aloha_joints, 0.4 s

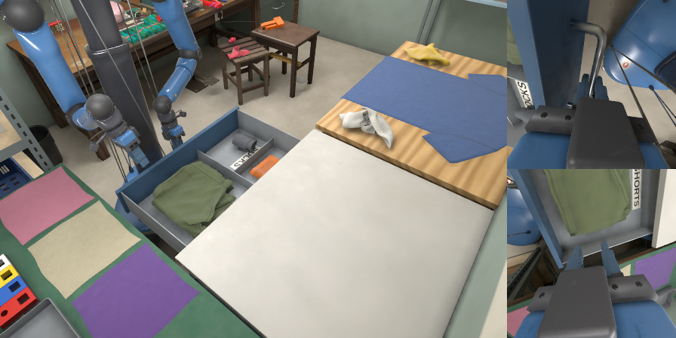R joints -16 5 123 9 -110 -88, 460 -69 268, 24 23 -94, 91 30 30, 36. L joints -46 -31 115 -12 -79 -21, 237 118 53, 22 8 -97, -91 -34 -23, 12. Torso joints 657. Base. Camera 1357 -111 1047, -61 32 -72, 50 87 -3
[-0.809, -0.538, 2.003, -0.217, -1.372, -0.368, 0.13, -0.287, 0.089, 2.142, 0.162, -1.927, -1.541, 0.39, 0.657, 0.000, 0.000, 0.000]

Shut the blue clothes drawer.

[-0.786, -0.532, 1.998, -0.221, -1.366, -0.393, 0.00, -0.288, 0.092, 2.133, 0.162, -1.921, -1.541, 0.39, 0.658, 0.012, 0.004, 0.000]
